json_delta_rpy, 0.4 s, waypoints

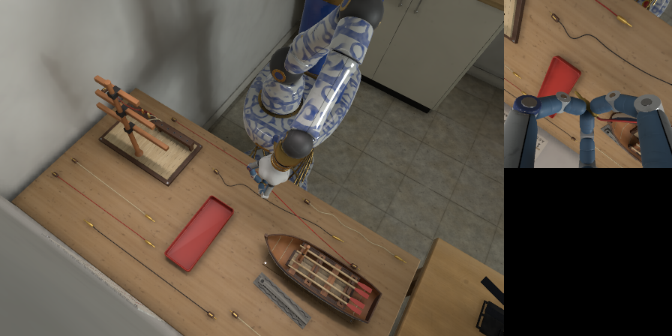R 392 128 197, 14 -24 -96, -1 97 -24, 7, tips 0 -12 130, 11 5 131, -9 4 131. Base. Camera 814 313 1152, -42 -22 -88, -55 83 6

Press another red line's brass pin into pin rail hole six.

{"arm": {"position": {"x": 0.9, "y": 29.3, "z": 97.8}, "rotation": {"roll": 7.3, "pitch": -4.6, "yaw": 1.0}, "grip": 0.00, "thumb": {"thumb_x": 0.0, "thumb_y": 0.6, "thumb_z": -0.2}, "index": {"index_x": -5.9, "index_y": -1.1, "index_z": -3.1}, "middle": {"middle_x": 5.5, "middle_y": -1.1, "middle_z": -3.5}}, "base": {"forward": -0.1, "left": 0.0, "turn_left": 0.0}}
